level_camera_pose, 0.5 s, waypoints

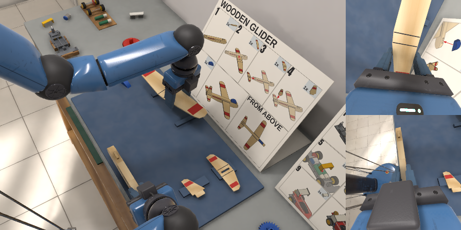R -78 749 396, -40 64 65, 85 0 52, 17. L 18 734 690, -9 99 10, 74 0 68, 57. Base. Camera 811, 0 76 65, 100 0 0
R480687349460564565585500552017 L504684422491599510574500568057 B500500500

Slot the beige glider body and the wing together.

R480687349460564565585500552000 L497682430487599502520500598047
